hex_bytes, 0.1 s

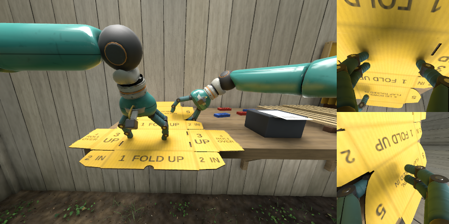R 44 130 480, -77 62 16, -60 -79 12, 45, tips 0 -32 145, 12 30 147, -12 30 147. L -67 149 324, 7 90 44, -100 6 4, 91, tips 0 54 145, 12 -54 147, -12 -53 147. Base. Head 3 14. Camera 173, 0 24 97, 100 0 0

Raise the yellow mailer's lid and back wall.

82E7FA7F57A77DD6BCB4980083C7EF8007F37F38007F37F380780081280080080048D800800800800800800800800800800800800800800
